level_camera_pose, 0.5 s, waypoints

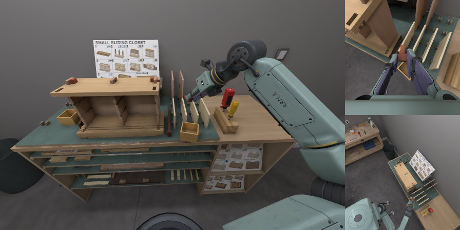R 86 240 451, -41 75 52, 87 13 48, 21. Base. Camera 509, 0 60 80, 100 0 0
R522560363459575552587513548021 B500500500

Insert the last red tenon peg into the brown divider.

R485534373432569527545509589000
